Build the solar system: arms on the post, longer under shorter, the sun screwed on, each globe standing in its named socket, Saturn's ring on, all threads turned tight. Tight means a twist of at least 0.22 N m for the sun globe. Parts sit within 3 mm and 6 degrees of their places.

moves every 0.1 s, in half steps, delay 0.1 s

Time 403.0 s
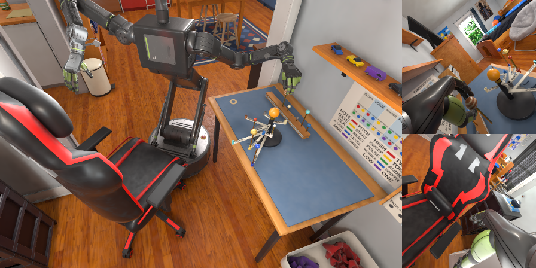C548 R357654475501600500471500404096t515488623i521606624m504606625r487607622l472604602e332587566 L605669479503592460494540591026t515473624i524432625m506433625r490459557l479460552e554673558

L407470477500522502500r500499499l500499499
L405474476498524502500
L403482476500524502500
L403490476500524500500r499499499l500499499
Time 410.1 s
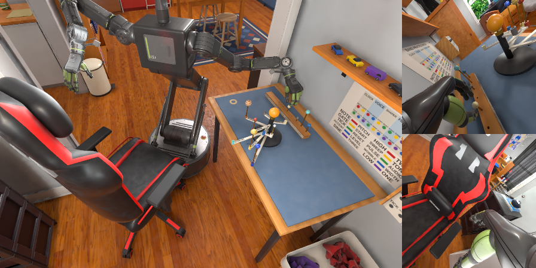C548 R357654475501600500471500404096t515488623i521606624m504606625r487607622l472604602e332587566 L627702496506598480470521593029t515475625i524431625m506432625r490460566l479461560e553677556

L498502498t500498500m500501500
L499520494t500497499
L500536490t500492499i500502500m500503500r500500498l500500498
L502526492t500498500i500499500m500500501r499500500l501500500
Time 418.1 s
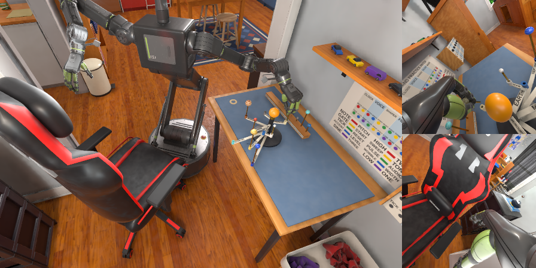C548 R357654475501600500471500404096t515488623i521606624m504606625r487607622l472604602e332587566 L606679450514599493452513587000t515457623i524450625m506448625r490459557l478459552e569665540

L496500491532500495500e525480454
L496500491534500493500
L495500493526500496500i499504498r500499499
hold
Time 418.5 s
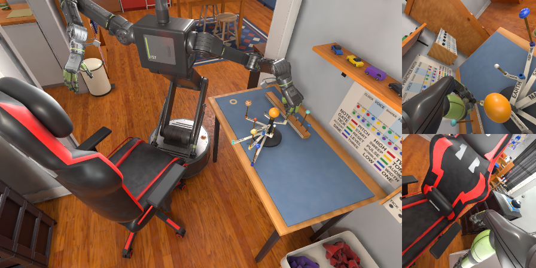C548 R357654475501600500471500404096t515488623i521606624m504606625r487607622l472604602e332587566 L606680449518597515452495588000t515457623i524450625m506448625r490458556l478459551e574659532

L498498500502500498500
hold
Lt501496499i499502499m500502499
Lr500500501l500500501
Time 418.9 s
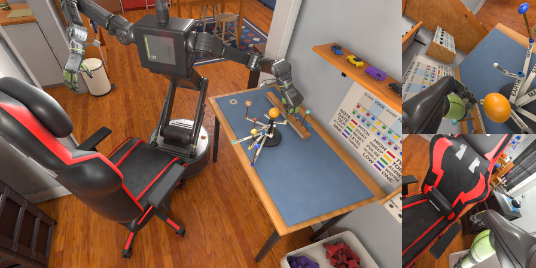C548 R357654475501600500471500404096t515488623i521606624m504606625r487607622l472604602e332587566 L606680449519597517452494588000t515457623i524450625m506448625r490457556l478458551e575659532

hold
L497498497l501500502
Lr500500501
L497498497
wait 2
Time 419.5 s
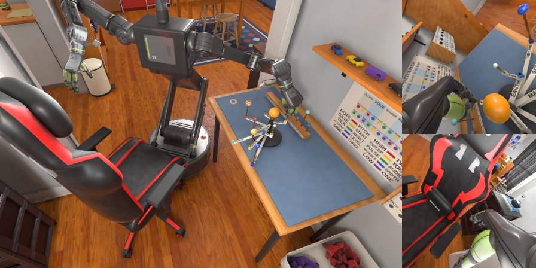C548 R357654475501600500471500404096t515488623i521606624m504606625r487607622l472604602e332587566 L605680449519597516452494588000t514457623i524450625m506448625r490457558l479458553e575659531

hold
L498502500
L500506502
L500508502
L498508500
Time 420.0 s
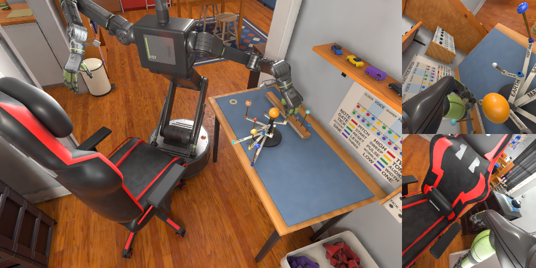C548 R357654475501600500471500404096t515488623i521606624m504606625r487607622l472604602e332587566 L605681449519597516452494588000t514457623i524450625m506448625r490457558l479458553e574659532

L498510500
L498510500
L498508498
L498508498
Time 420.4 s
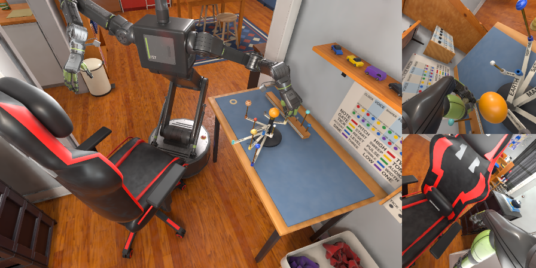C548 R357654475501600500471500404096t515488623i521606624m504606625r487607622l472604602e332587566 L605684449519597516452494588000t514457623i524450625m506448625r490457558l479458553e574660533

L498510500
L498508500
L498504498
hold
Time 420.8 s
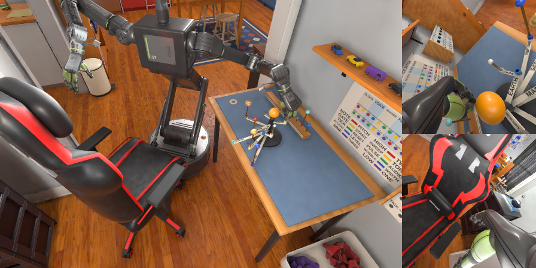C548 R357654475501600500471500404096t515488623i521606624m504606625r487607622l472604602e332587566 L605685449519597516452494588000t514457623i524450625m506448625r490457558l479458553e574661533

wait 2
Lt501498500i499501500m500501500
Lt501500500i500501500m500501500
Lt500502500i500498500m500498500
Lt500504500i500496500m500495500
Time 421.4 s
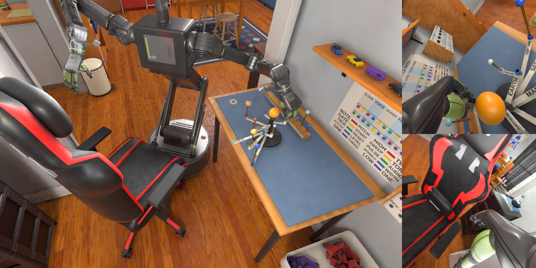C548 R357654475501600500471500404096t515488623i521606624m504606625r487607622l472604602e332587566 L605686449519597516452494588000t514458624i524450625m506448625r490457558l479458553e574661533

Lt500511500i502487500m500488500r500500502l500501501
Lt501515500i501483500m500484499
Li501482499m500482499r500503504l501502503
Lt501508500i499490500m500492500r500502504l501502503
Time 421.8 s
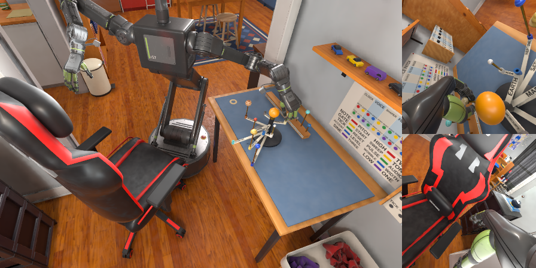C548 R357654475501600500471500404096t515488623i521606624m504606625r487607622l472604602e332587566 L605686449519597516452494588019t515469624i525436625m506435624r490458559l479459554e574661533

Lt500504501i499497501m501499501r499500503l501502503
Li499501501r500499503l500500502
L495484497r500500502l500500502
L492458492m500501500r500500502
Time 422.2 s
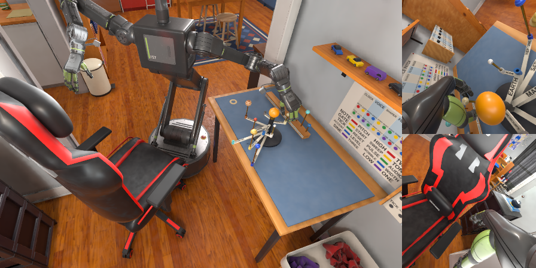C548 R357654475501600500471500404096t515488623i521606624m504606625r487607622l472604602e332587566 L605685449519597517452494588030t515475625i524430625m507431625r490459564l479461557e574661533

L488442489t500501500i500499500m500499500l500500502
L490440492498498502500r500501501
L502448500493492503500r500501501
L520460513489486502500
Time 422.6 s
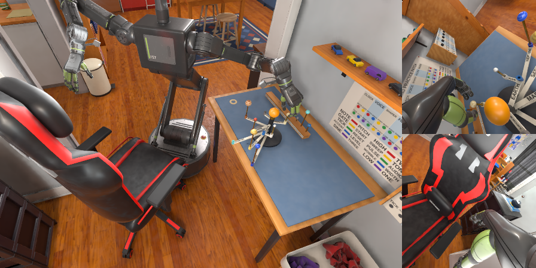C548 R357654475501600500471500404096t515488623i521606624m504606625r487607622l472604602e332587566 L604674448518597515451496587031t515476625i524430625m507430625r490459565l479461559e576658529

L539470525485480501500e495506515
L557482539481476502500
L566492546479476501500
L569502546479476501500
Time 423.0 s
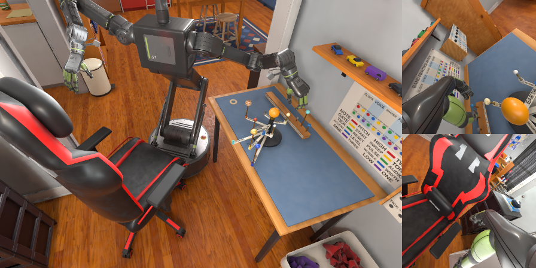C548 R357654475501600500471500404096t515488623i521606624m504606625r487607622l472604602e332587566 L614669454515599505438505578032t515476625i524430625m507430625r490460566l479461559e573661533

L572512545478474499500
L570522543478474497500
L560532534482480496500
L542540522487484495500
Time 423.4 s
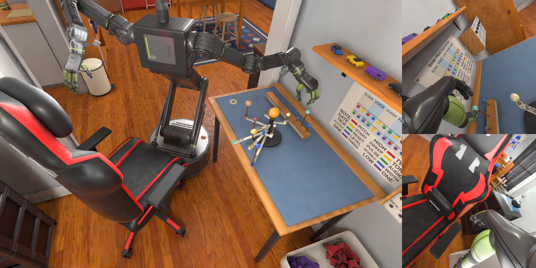C548 R357654475501600500471500404096t515488623i521606624m504606625r487607622l472604602e332587566 L630672463515599491425517563032t515476625i524430625m507430625r490460566l479461559e568668537

L525546508493490496500
L513548497496496499500
L506536493e493510505
L501516496
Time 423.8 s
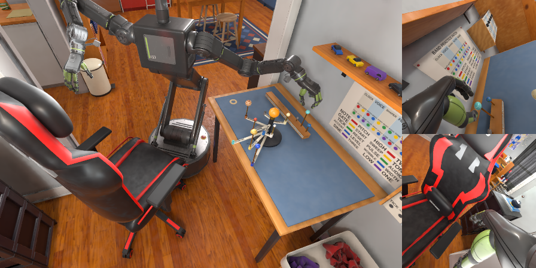C548 R357654475501600500471500404096t515488623i521606624m504606625r487607622l472604602e332587566 L636683464516598487421521558032t515476625i524430625m507430625r490460566l479461559e565673538

hold
hold
hold
hold
L501510496
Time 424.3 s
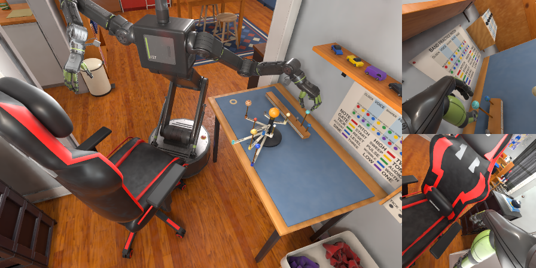C548 R357654475501600500471500404096t515488623i521606624m504606625r487607622l472604602e332587566 L636684464517598487421521558032t515476625i524430625m507430625r490460566l479461559e565673538

L504522493t500498500
L504526493t501494499i500502500m500502500r500500499
L503522495t500499500r500500501
L500512498t500496499r500500499
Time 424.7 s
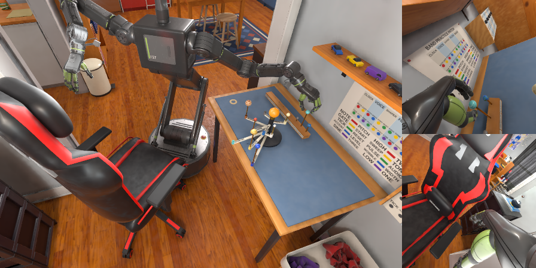C548 R357654475501600500471500404096t515488623i521606624m504606625r487607622l472604602e332587566 L637689463517598487421521558028t515473624i524431625m507431625r490460566l479461559e564674537

Lt500502500r500500501
hold
Lt500497500i500504500m500505500
Lt500496500
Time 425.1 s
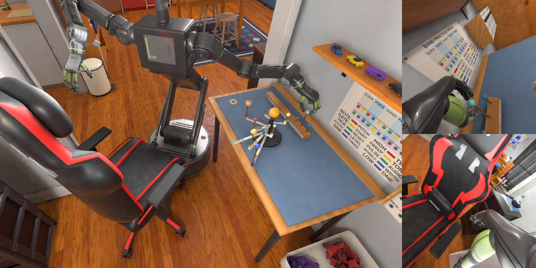C548 R357654475501600500471500404096t515488623i521606624m504606625r487607622l472604602e332587566 L637690463517598487421521558026t515474624i524432625m507433625r490460566l479461559e564675537

Li500504500m500505500
Lt500497500i500505500m500505500
Lt500502500m499500500
Li500505500
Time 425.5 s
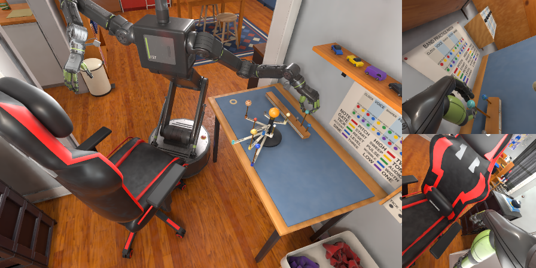C548 R357654475501600500471500404096t515488623i521606624m504606625r487607622l472604602e332587566 L637690463517598487421521558018t515471624i524438625m507437626r490460566l479461559e564675537

Li500505500m500499500
Li500505500
Li500505500
Lt500497499i500501499m500502499r500500499
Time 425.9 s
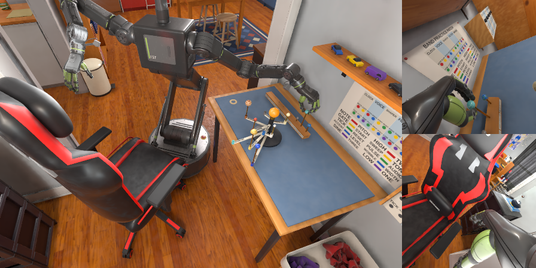C548 R357654475501600500471500404096t515488623i521606624m504606625r487607622l472604602e332587566 L637690463517598487421521558018t515473624i524443626m506436626r490460566l479461559e564675537

Lt500494499i499502499m500503499r500500497l500499498
Lt500495499i499501499l500500497
L498494498i499502499r500500497
L498468498i499503499m500502499r500500497l500500498
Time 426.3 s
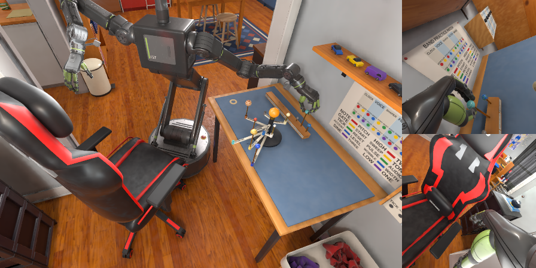C548 R357654475501600500471500404096t515488623i521606624m504606625r487607622l472604602e332587566 L637690463517598487421521558016t515471624i524442625m506438625r490460563l479461557e564674537

L496438499500502498500t500495499i499504499m500503499l501499498
L485418495500510498500r500499497l501499498
L471410491500516500500t501494499l501499498
L458406484502522500500r500499498l500499498
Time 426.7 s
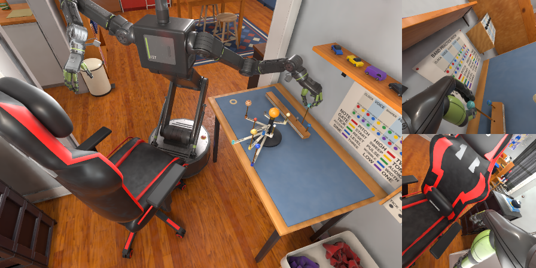C548 R357654475501600500471500404096t515488623i521606624m504606625r487607622l472604602e332587566 L634674462516598486425522563015t515471624i523443625m507438625r490459560l479460554e568669536

L449410482502524500500r500499498
L439412478500524500500t501493499m499503499l500499498
L433416477500526500500t501492498m499504498r499499498e519466488
L430422474500528500500i500504498
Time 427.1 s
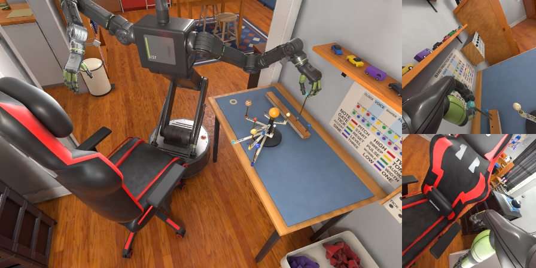C548 R357654475501600500470500404096t515488623i521606624m504606625r487607622l472604602e332587566 L622655458514598483438522576015t515470624i523443625m506438625r490458558l479459552e573662534

L426428473500528500500t500491498i500505498m500505498r500499498l500500499
L420436472502528500500
L415442468502530500500
L409452465500532502500
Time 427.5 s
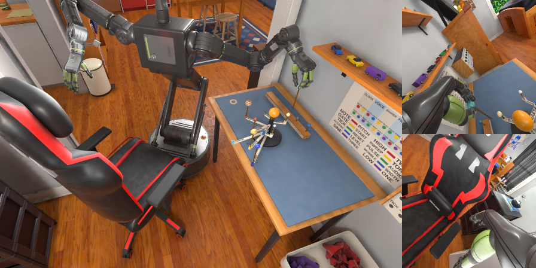C548 R357654475501600500471500404096t515488623i521606624m504606625r487607622l472604602e331587566 L604640452510598481457521588013t515470624i524444625m506438625r490458556l478459551e576656528

L406462464500534502500
L404476464500534500500
L402488463500536500500e506486483
L404502464500536500500t501492498i499502500
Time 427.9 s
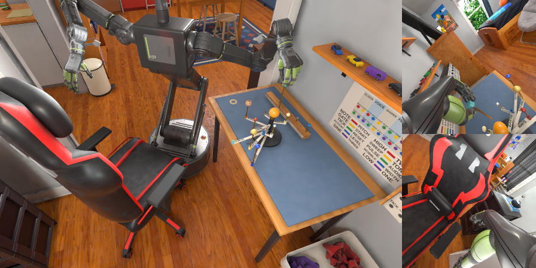C548 R357654475501600500471500404096t515488623i521606624m504606625r487607622l472604602e331587566 L583635445505598479481521596013t515469624i524445625m506438625r490458556l478459551e578653522

L404516462500534500500t501491498
L406530462500534502500i499503499
L409540465500534502500r499499499
L417552467500532500500m500506498
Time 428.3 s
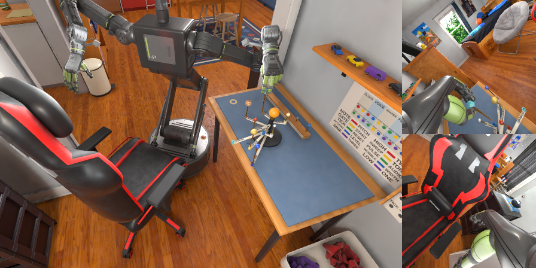C548 R357654475501600500471500404096t515488623i521606624m504606625r487607622l472604602e331587566 L562641437499598479507521598013t515469624i524444625m506438625r490457556l478459551e578654520

L421562468500530500500
L429570472500528502500e496510516
L436578475500528502500
L444586477500526500500
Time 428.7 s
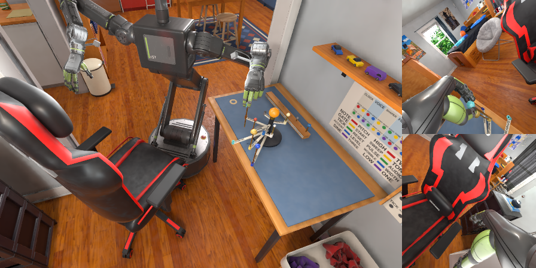C548 R357654475501600500471500404096t515488623i521606624m504606625r487607622l472604602e332587566 L546657432495598480529520594013t515469624i524444625m506438625r490457556l478459551e577656522

L457586480498522500500
L476578488498516502500
L491564494500510502500
L498536498
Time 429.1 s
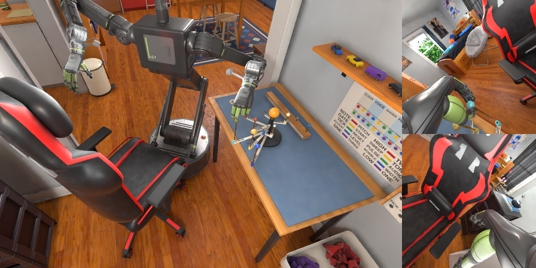C548 R357654475501600500471500404096t515488623i521606624m504606625r487607622l472604602e332587566 L539673429492598481540521589013t515469624i524444625m506438625r490457556l478459551e575659525

Lt500493498i499502500m500505498
Lt500494499i500501500m500504499r500500501
Lt500494498l500500501
Li500502499r500501501
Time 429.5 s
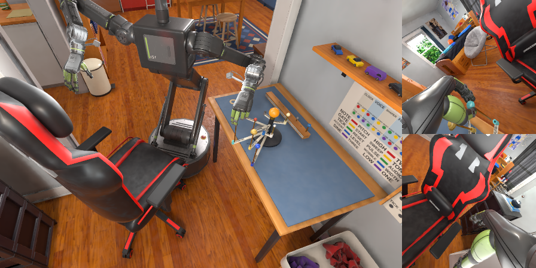C548 R357654475501600500471500404096t515488623i521606624m504606625r487607622l472604602e332587566 L539675429491598481541521589014t515470624i524444625m506438626r490457557l478459551e575660525

Lm500505498r500501501
hold
L500500500
hold
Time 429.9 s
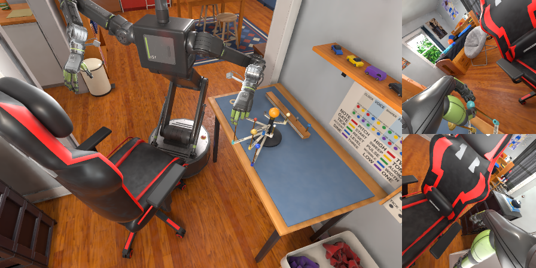C548 R357654475501600500471500404096t515488623i521606624m504606625r487607622l472604602e332587566 L540675429491598481540521589014t515470624i524444625m506438625r490458557l478459552e575660526

L500498500
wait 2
L498500502
L499502506
L498502510500500502500
L498502508
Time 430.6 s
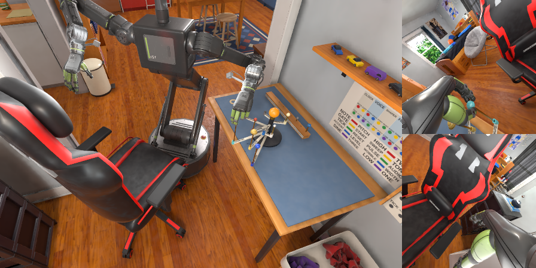C548 R357654475501600500471500404096t515488623i521606624m504606625r487607622l472604602e332587566 L540675430491598481540521589014t515470624i524444625m506438625r490458557l478459552e574661527

L498504502
L498506498
L501506496
L501506496
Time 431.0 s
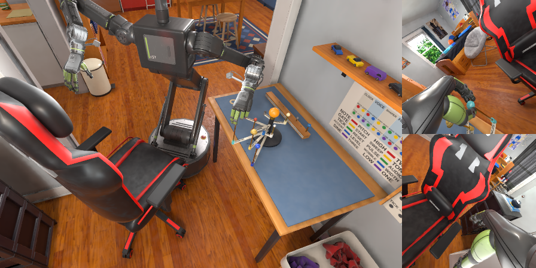C548 R357654475501600500471500404096t515488623i521606624m504606625r487607622l472604602e332587566 L539676431491598481540522589014t515470624i524444625m506438625r490458557l478459552e574661528

L498506498
L498506498
L500508500
L500508500
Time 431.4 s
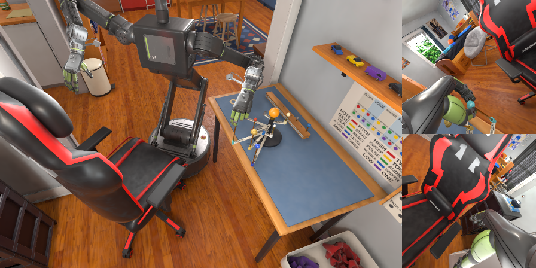C548 R357654475501600500471500404096t515488623i521606624m504606625r487607622l472604602e332587566 L540678430491598481540522589014t515470624i524444625m506438625r490458557l478459552e574662528

L498506500
L498506500
L500506500
L500506500
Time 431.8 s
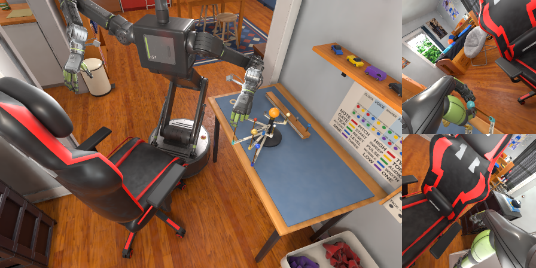C548 R357654475501600500471500404096t515488623i521606624m504606625r487607622l472604602e332587566 L540680431491598481540522589014t515470624i524444625m506438625r490458557l478459552e573663529

hold
L498498500
Lt500493498m500506497l501500500
hold
